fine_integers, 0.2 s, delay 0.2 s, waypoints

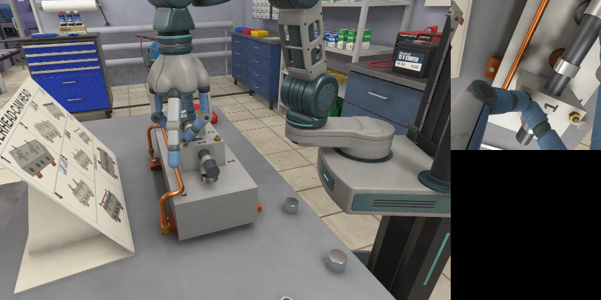R 512 238 180, 0 0 -100, -100 -4 0, 0, tips 0 -7 153, 106 0 152, 0 7 154, -105 0 152. Base. Camera 386 738 413, 8 -88 -47, -100 -8 -3
51218,23850,18030,-22691,21699,-8,0,0,-749,15323,10570,0,15200,0,722,15359,-10544,0,15214,0,0,0

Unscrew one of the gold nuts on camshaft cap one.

51223,23858,18519,-14719,27722,2,2120,0,-2049,15823,12076,0,14111,0,2022,15759,-12161,0,14045,97,0,-5
